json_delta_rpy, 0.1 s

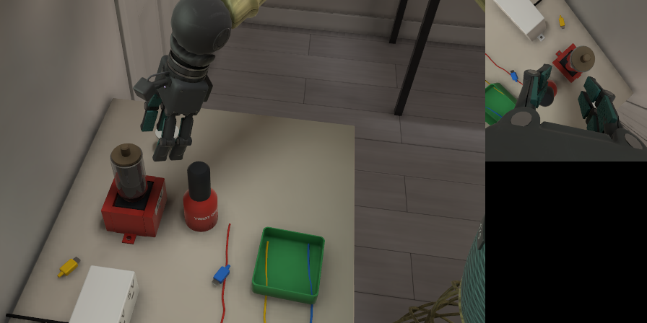R 748 46 1008, 27 18 -95, 69 -72 6, 61. Camera 404 606 1663, 22 -63 -74, -93 -35 2

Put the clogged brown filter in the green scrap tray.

{"arm": {"position": {"x": 8.4, "y": 2.8, "z": 4.3}, "rotation": {"roll": 2.3, "pitch": -2.2, "yaw": -2.5}}}
